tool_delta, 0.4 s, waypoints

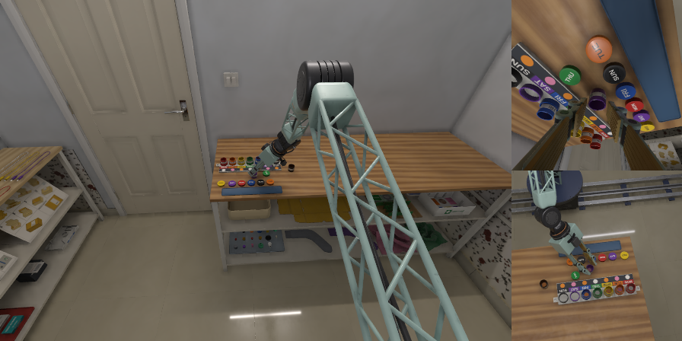R -5 817 1027, -47 82 34, -59 -1 -81, 45. Camera 870, 0 62 78, 100 0 0

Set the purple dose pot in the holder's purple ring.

R501500502500500500488
